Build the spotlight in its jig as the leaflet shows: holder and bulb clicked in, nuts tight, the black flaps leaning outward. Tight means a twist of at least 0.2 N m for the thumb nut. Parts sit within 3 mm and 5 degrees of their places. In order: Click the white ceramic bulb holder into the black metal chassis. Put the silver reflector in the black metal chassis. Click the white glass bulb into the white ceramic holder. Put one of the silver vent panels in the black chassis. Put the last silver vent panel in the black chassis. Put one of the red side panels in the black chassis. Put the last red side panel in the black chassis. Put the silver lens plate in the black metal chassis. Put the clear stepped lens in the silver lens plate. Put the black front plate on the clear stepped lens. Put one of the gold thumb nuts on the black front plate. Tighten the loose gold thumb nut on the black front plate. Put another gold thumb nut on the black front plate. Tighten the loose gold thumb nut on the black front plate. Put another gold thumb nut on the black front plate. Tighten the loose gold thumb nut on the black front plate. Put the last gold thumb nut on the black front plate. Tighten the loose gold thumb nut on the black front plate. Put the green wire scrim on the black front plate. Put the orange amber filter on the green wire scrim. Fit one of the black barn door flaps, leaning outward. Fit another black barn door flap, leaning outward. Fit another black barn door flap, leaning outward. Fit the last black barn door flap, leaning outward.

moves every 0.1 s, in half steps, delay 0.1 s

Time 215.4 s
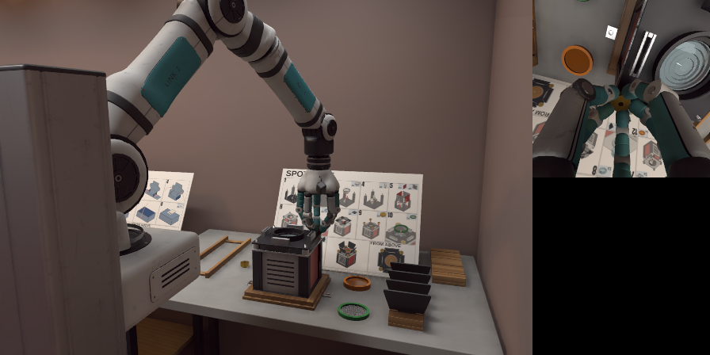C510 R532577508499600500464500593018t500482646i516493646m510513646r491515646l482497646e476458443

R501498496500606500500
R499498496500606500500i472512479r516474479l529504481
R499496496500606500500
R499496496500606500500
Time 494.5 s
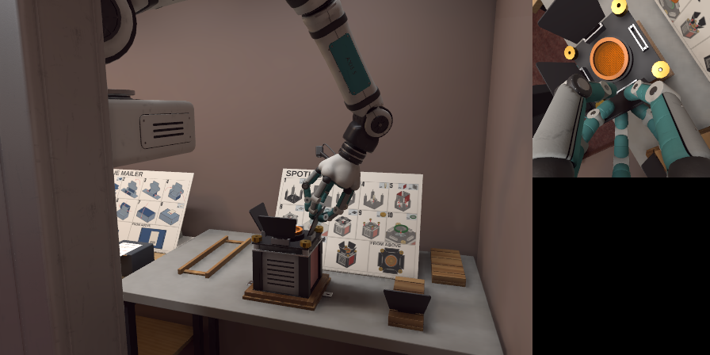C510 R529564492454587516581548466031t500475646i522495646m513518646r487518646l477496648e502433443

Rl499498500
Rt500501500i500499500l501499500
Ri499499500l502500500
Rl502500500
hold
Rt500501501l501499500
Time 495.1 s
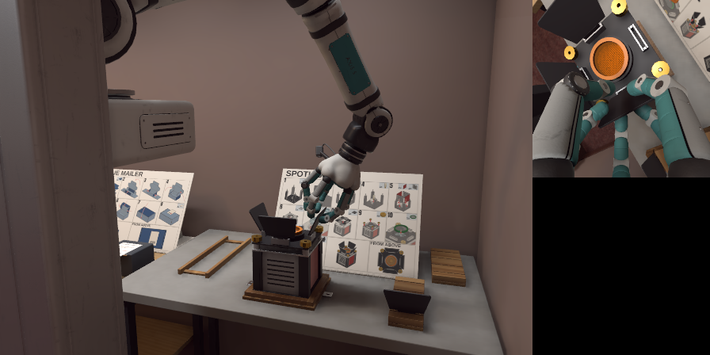C510 R529564492454587516581548466034t500475646i524492646m514520646r485520646l476493647e502433443

hold
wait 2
R511478495t500499500
R524456488500502500500
R539442477499510498500
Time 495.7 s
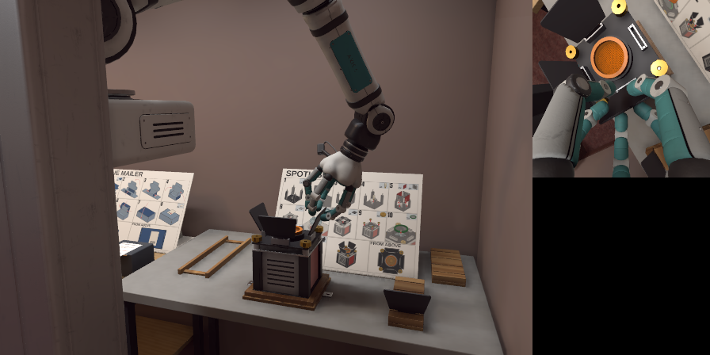C510 R531561491454587516580548466034t500475647i524492646m514520646r485520646l476493647e502432443

R550442464499522498500
R562460446499540496500
R565486433499556496500
R562518423499570496500
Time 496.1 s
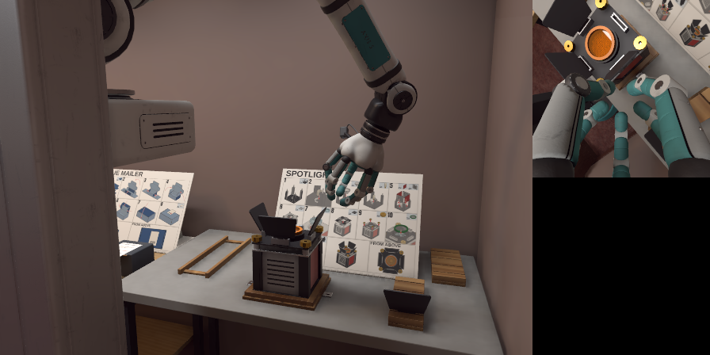C510 R545552481462589527569546444034t500474647i524492646m514520646r485520646l476493647e504424431

R559544418497580495500
R553564418494584493500
R548572423494584493500
R544578426495584495500
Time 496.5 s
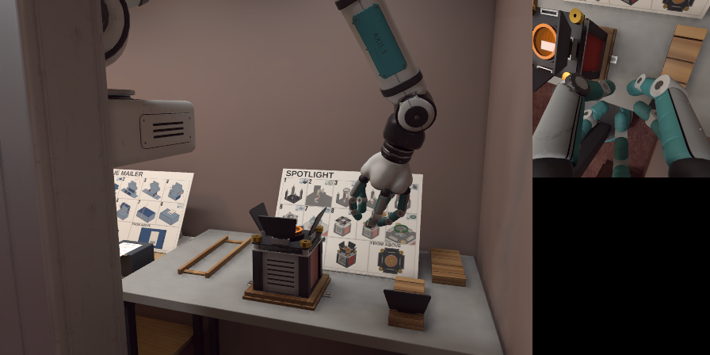C510 R558564465486591540526542413034t500474647i524492646m514520646r485520646l476493647e509425421

R543580429493582496500
R539580436493574498500
R534578448493564498500
R527566468495546497500
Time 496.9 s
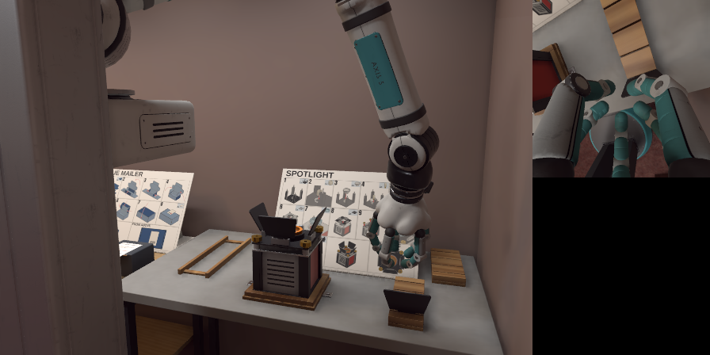C510 R567581451508592537477538411034t500474647i524492646m514520646r485520646l476493647e515434416

R517548485498528499500
R508524498498512499500
R500508500
hold
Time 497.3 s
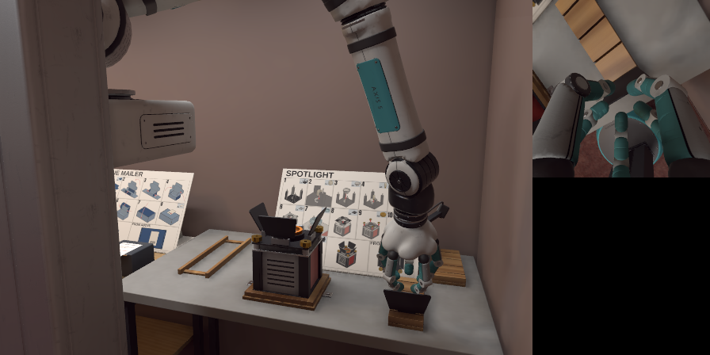C510 R570588449513593535466537414034t500474647i524492646m514520646r485520646l476493647e517439417

hold
hold
R496502501
R496508501
R499516504
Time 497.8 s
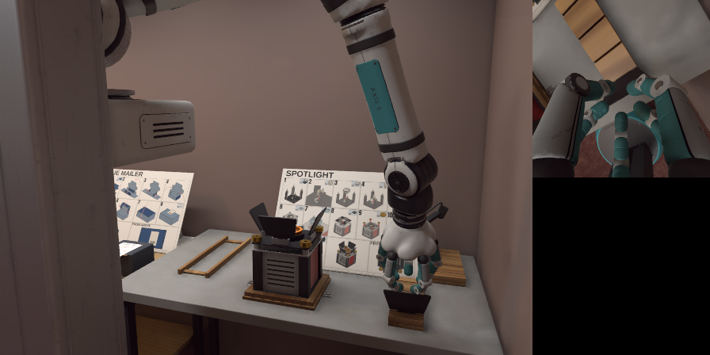C510 R570589449514593534466537414034t500474647i524492646m514520646r485520646l476493647e517439417

R502522508
R503524510
R500524508
R502518506
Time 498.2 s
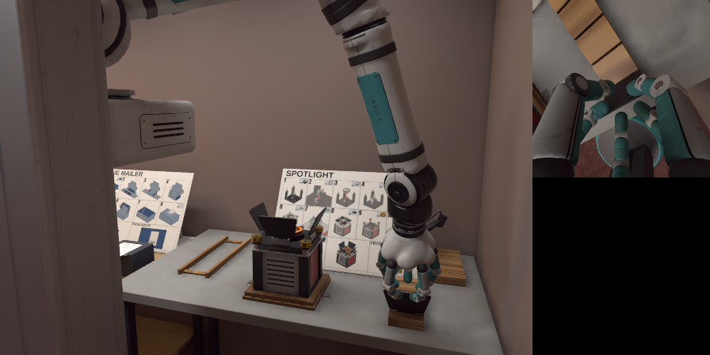C510 R571594451513593534466537414034t500474647i524492646m514520646r485520646l476493647e519444418

R499512504
R499504502
R498500501
hold
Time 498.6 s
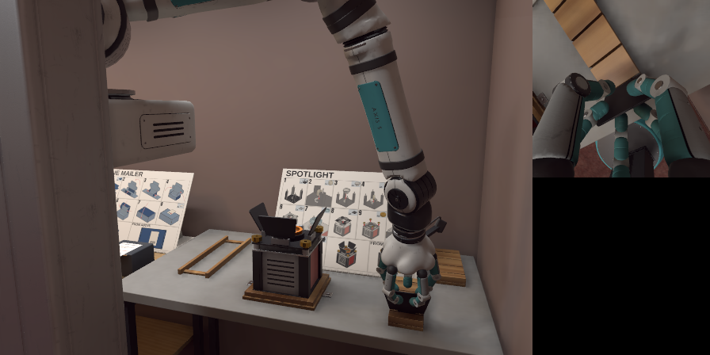C510 R571597452513593534466537414034t500474647i524492646m514520646r485520646l476493647e519447419

hold
Rt500502500i499500501m500499501l502501500
Rt500505500i496501501m498497501r502497501l505502500
Rt500505500i495502500m497496500
Rt500505499i494502499m496495499r503496500l506501499
Rt500505500i494502500m496495500r503495500l506501500
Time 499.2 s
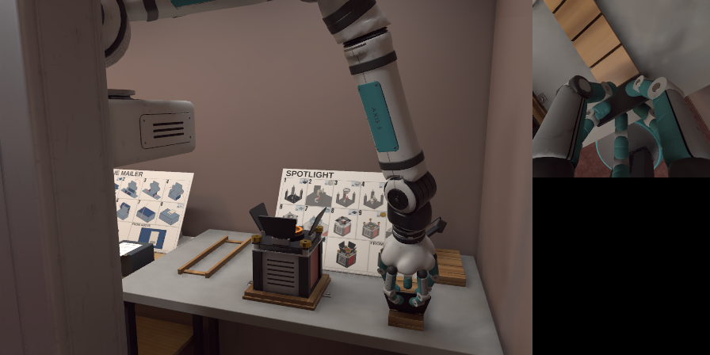C510 R571597452514593534466537414027t500479647i520494647m513517647r487518647l480494647e519447419

Rt500505500i495502500m497496500r503495500l505501500
Rt500504500i495502500m497496500r503495500l505502500
Rt500505500i494502500m496495500r504495500l506502500
Rt500505500i494502499m497495499r504495499
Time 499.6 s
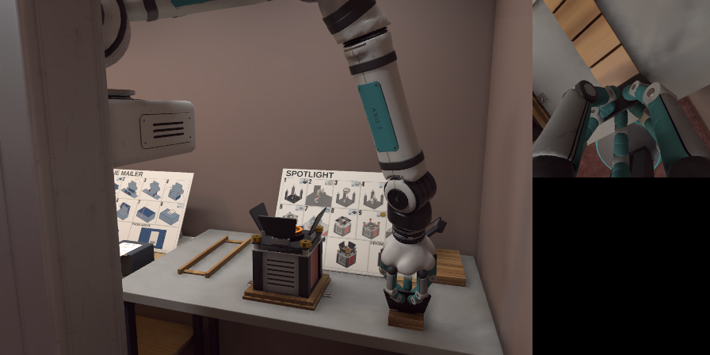C510 R571597452514593534466537414017t500484647i515495647m509513647r490514647l486495647e519447419

Rt500505500i493502499m500499499r501499499l506502499
Rt500505500i493503500l507503500
Rt500506500i492503501l508503501
Rt500507499i492503500m500499499l508503500
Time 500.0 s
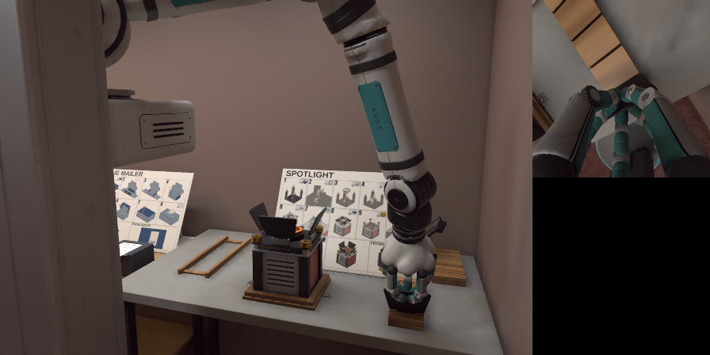C510 R571597452514593534466537414012t500488648i511496649m509513647r492513647l489496648e519447419

Rt500504497i491503497m498496498r502496498l509503497
Rt500505496i490503493m496493497r503493497l510503493
Rt500505496
Rr503494497
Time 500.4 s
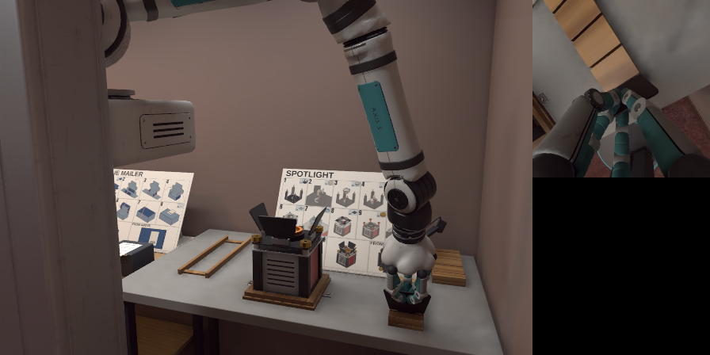C510 R571597452514593534466537414011t500489648i508498650m508513647r492513647l492498650e519447419

hold
Ri492503495l508503495
R498494499
R498474499t500504497
R498450499500498500500l507503495
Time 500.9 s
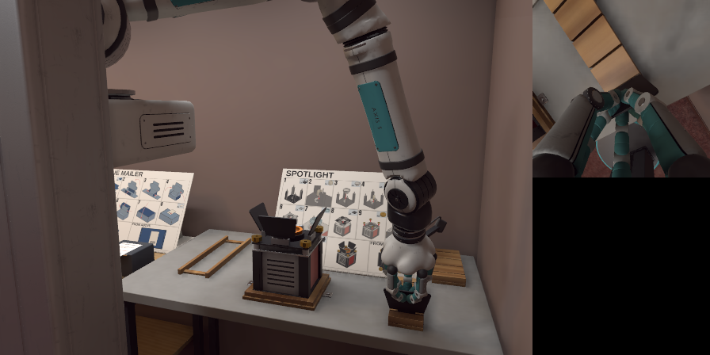C510 R571595452513593534466537414010t500490647i509497649m508513647r492513647l491497649e519445419

R497422505500494500500i493504495
R495404512500486500500i493504496l507504496
R494392531500470500500
R490392548500454500500
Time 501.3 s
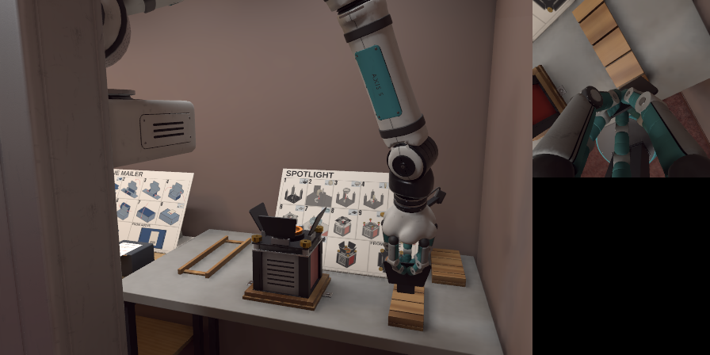C510 R571579454511593535473537411010t500490647i509498649m507512647r492513647l491498649e515435419

R486402566498434501500i493504496
R486414580498420501500t500504498
R486432589500414500500l506504496
R485444591501412502500t500503498i494504496
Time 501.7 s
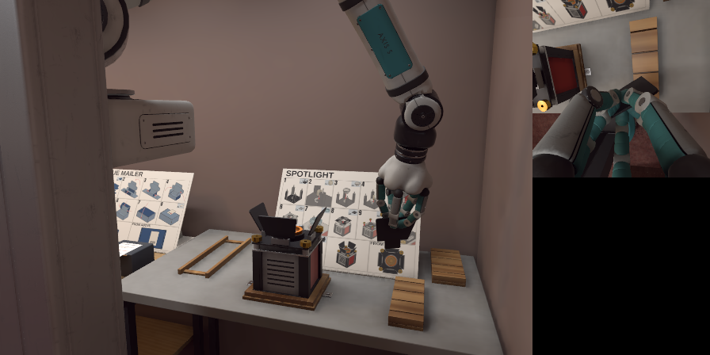C510 R568558472491593535526536411010t500489647i509498649m507513647r492513647l491498649e508426425

R478452589499410502500
R473454584500410500500
R465456578500410500500
R457456571500412500500t500503498
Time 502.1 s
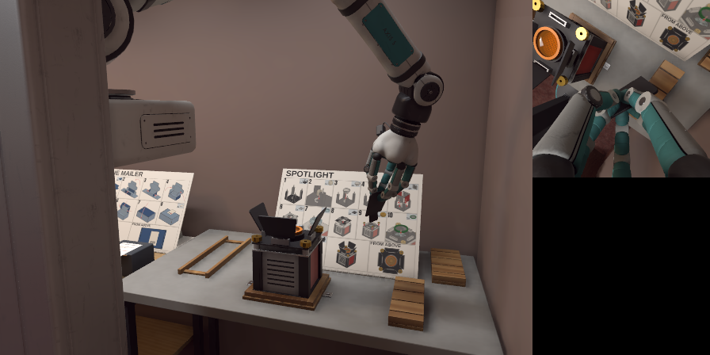C510 R563550487473593523571536440011t500489646i509498649m507512647r492513647l491498649e507430433

R450456567500412500500i494505496
R444456562500412500500
R434456555500412500500t500503498l506505496
R427456551500412500500
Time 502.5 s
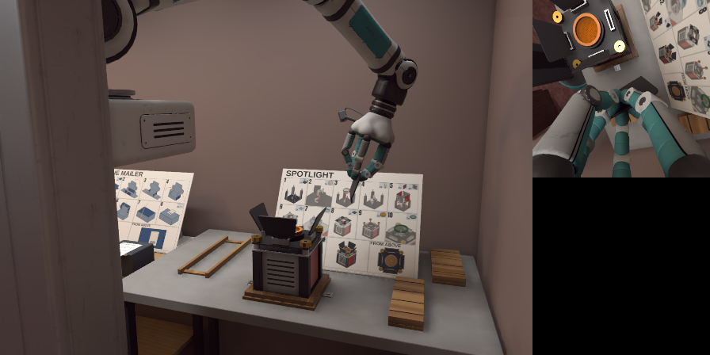C510 R550540502465594499594535504011t500489646i509498649m507513647r492513647l491498648e500434447

R421456544500412500500i495505496l505505496
R415462539500412500500
R413478538500412500500
R416498535500416500500i495505497l505505497
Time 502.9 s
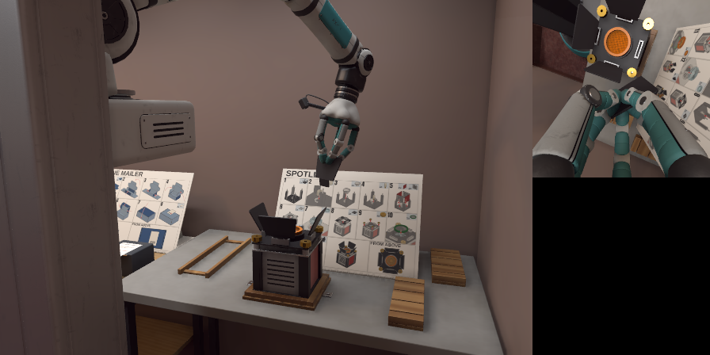C510 R536533510472594480577535554011t500489646i509498648m507513647r493513647l491498648e492431454

R427526530500428500500
R442552522500442500500
R460578513498460501500
R475590509500474500500
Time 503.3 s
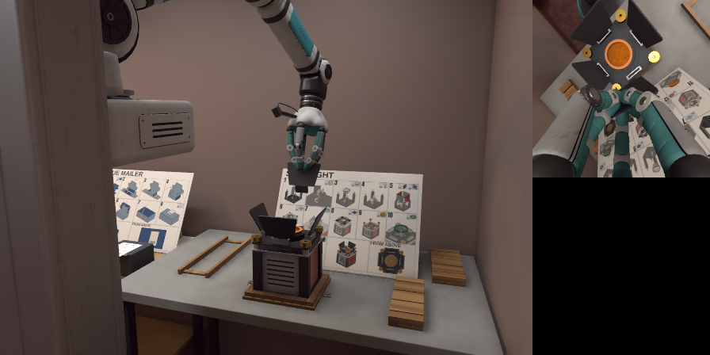C510 R522541516485594469541535584011t500489646i509498648m507513647r493513647l491498648e482430462

R486580504502486501500
R494556500
R499528498
R501508498t500502498
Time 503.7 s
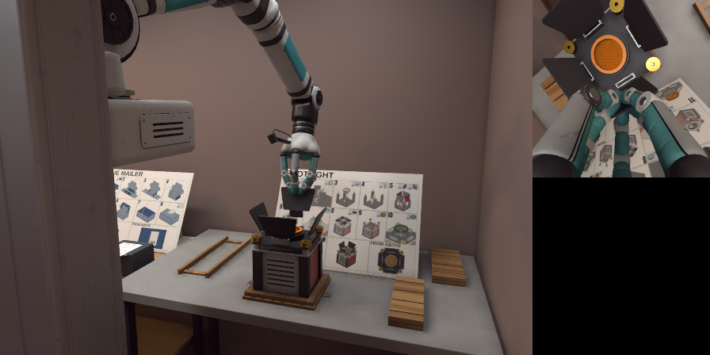C510 R519556517487594467533535587011t500489646i509498648m507513647r493513647l491498648e482439467

R501500498
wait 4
R499498496
R501498496
R501498496
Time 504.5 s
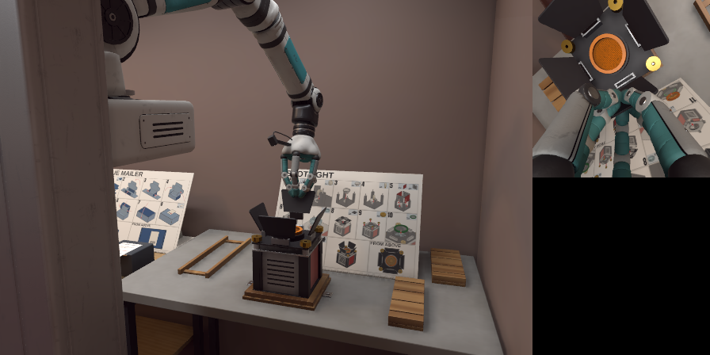C510 R519557517487594468534535588011t500489645i509498648m507513647r493513647l491498648e482439467

hold
hold
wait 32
R499502498494502502500
R497504497490502503500
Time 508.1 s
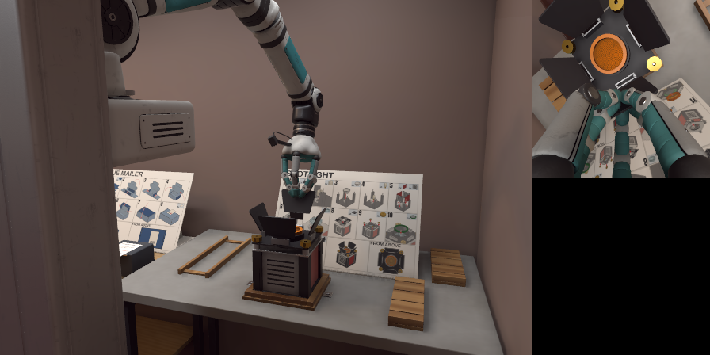C510 R519557517487594468534535588011t500489645i509498648m507513647r493513647l491498648e482439467

R497508497491502505500
R497506497491502505500
R499508496
R499510498
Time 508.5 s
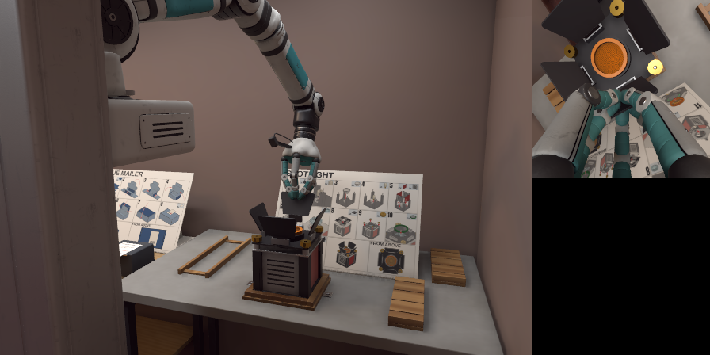C510 R519558516484591461534542584011t500489645i509498648m507513647r493513647l491498648e483446469

R499512498
R499512498
R499514498
R499514496
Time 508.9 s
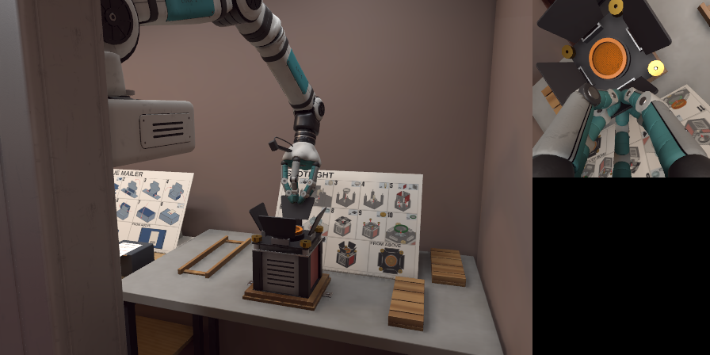C510 R519561516484591461534542584011t500489645i509498648m507513647r493513647l491498648e483447469

R499512496
R499510498
hold
R499502496
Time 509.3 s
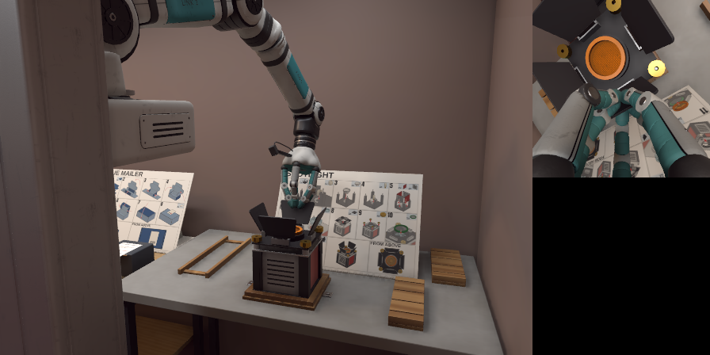C510 R519564516484591461534542584011t500489645i509498648m507513647r493513647l491498648e483449470

hold
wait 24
Rt500502499i497505497m498495497r502495498l504505497
Rt500493500i507502499m503502498r497502499l494501499
Rt500479501i522497501m510511500r490511500l478496501
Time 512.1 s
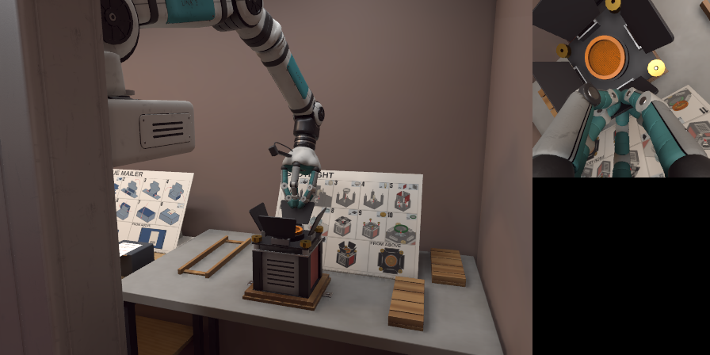C510 R519564516484591461534542584013t500487645i509498648m508513647r493513647l491498648e483449470

Rt500474500i531494501m513516500r487516500l469493501
Rt500481500i526493499m512515500r488515500l476493499
Ri512495498m507509500r493508500l488495498
Ri503497498m503503500r497503500l497498498
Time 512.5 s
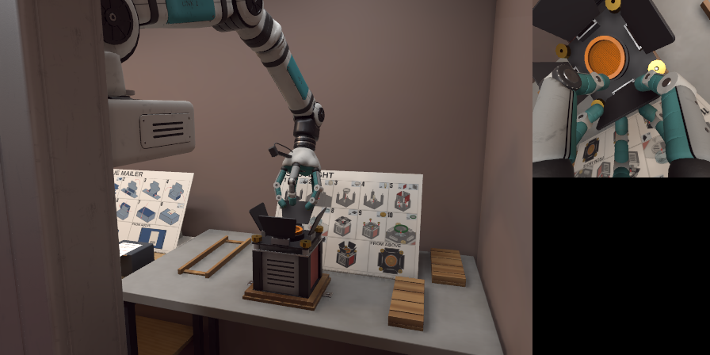C510 R519564516484591461534542584053t500463646i536492648m520528646r481528646l465492648e484449470

Rt500500501i499498500l500499500
Ri498499500l501499500
Rt500501500
Rt500501500l501499500
Ri499499500
hold
Rt500501500i499499500l501499500
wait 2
R499496498
R499486498e501494502
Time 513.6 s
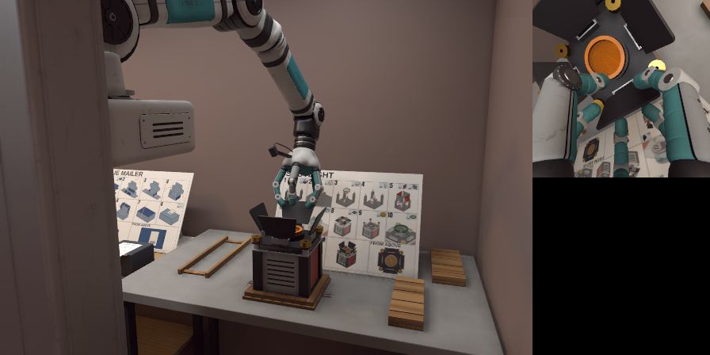C510 R519564516484591461534542584056t500464646i535489647m521529646r479529646l465489647e484449470

R499468498e501478502
R499454498e500464500
R499454496e502462499
R499458498e501466502
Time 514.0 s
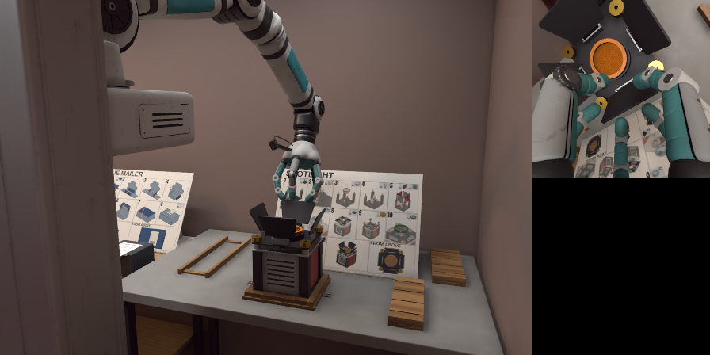C510 R519557516484591461534542584056t500464646i535489647m521529646r479529646l465489647e483442470

R501460498e501468502
R501462498e501470502
R499468496e501472502
R499480498e503482503
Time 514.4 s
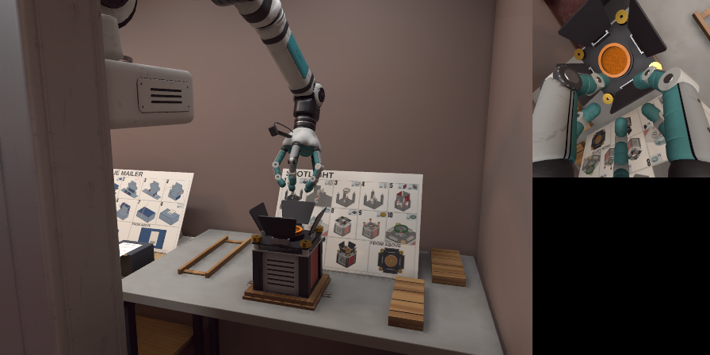C510 R519550516484591461534542584056t500464646i535489647m521529646r479529646l465489647e483436470

hold
R499498498
hold
hold
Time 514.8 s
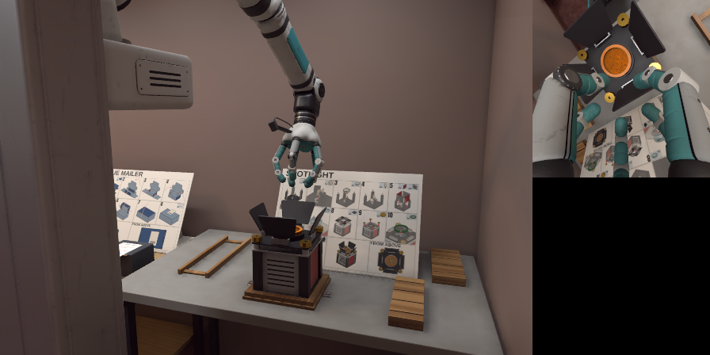C510 R519548516483590461534543584056t500464646i535489647m521529646r479529646l465489647e484433470

hold
hold
hold
hold
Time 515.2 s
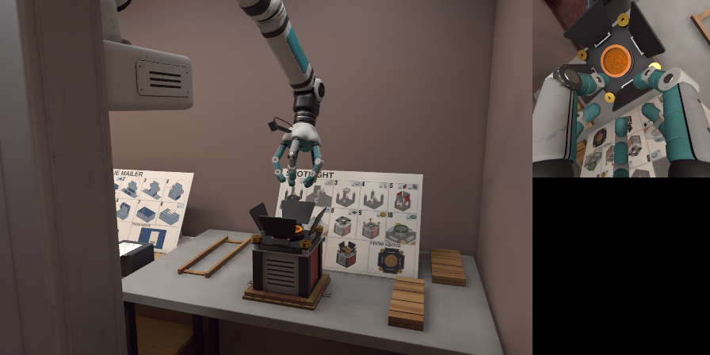C510 R519548516484591461534542584056t500464646i535489647m521529646r479529646l465489647e484433470

hold
hold
hold
hold
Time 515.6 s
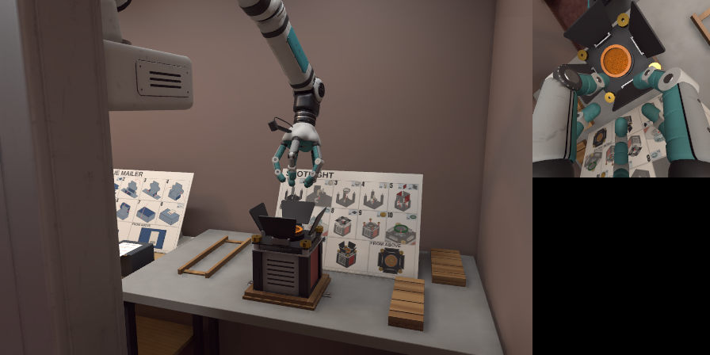C510 R519548516484591461534542584056t500464646i535489647m521529646r479529646l465489647e484433470

done
